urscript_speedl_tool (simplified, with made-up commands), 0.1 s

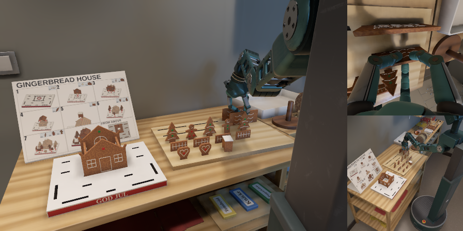R 306 373 1004, 33 94 10, 93 -30 -23, 18, tips 0 -16 152, 16 9 152, -15 9 152. Base. Camera 448, -1 36 93, 100 2 0

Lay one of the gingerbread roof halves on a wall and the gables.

speedl(in_tool([0.000, 0.000, 0.000, 0.00, 0.00, 0.00]), a=5)
rq_move(239)
set_thumb([0.000, 0.016, 0.000])
set_index([0.000, 0.000, 0.000])
set_middle([0.011, -0.006, 0.000])
set_base([0.000, 0.000, 0.00])
